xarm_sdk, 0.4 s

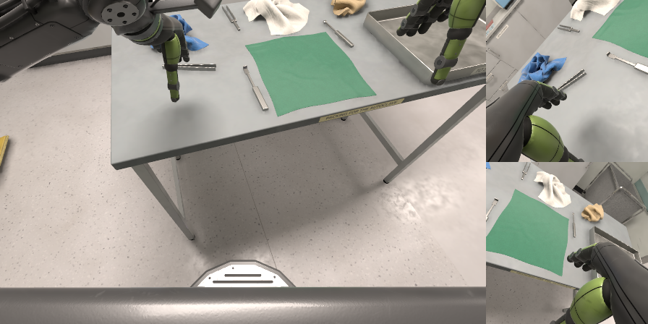R 414 -266 1038, 0 0 -100, 100 0 0, 96, tips 15 -12 123, 21 106 124, 4 106 125, -13 107 122, -28 104 102. L 484 125 942, 0 0 -100, -100 0 0, 96, tips 15 12 123, 21 -106 124, 4 -106 125, -13 -107 122, -28 -104 102. Base. Head 0 58. Camera 91 -1 1245, 53 0 -85, 0 -100 0
right.set_servo_cartesian([414.3, -265.5, 1037.8, -179.9, -0.1, 90.0])
right.set_gripper_position(850)
right.move_thumb(14.9, -12.0, 123.1)
right.move_index(21.1, 105.6, 124.2)
right.move_middle(3.9, 106.3, 125.3)
right.move_ring(-12.6, 106.7, 121.6)
right.move_little(-28.2, 104.3, 102.2)
left.set_servo_cartesian([483.8, 125.0, 941.6, 179.8, 0.1, -90.0])
left.set_gripper_position(850)
left.move_thumb(15.1, 12.0, 123.1)
left.move_index(21.1, -105.7, 124.2)
left.move_middle(4.0, -106.2, 125.3)
left.move_ring(-12.5, -106.9, 121.5)
left.move_little(-28.1, -104.4, 102.2)
base.move(0.0, 0.0, 0.0)
head.move(-0.1, 58.0)

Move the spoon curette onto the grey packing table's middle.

right.set_servo_cartesian([412.5, -262.9, 1039.3, -179.9, 0.0, 90.0])
left.set_servo_cartesian([482.1, 127.5, 942.1, 179.9, 0.0, -90.0])
base.move(18.4, -20.0, 1.0)
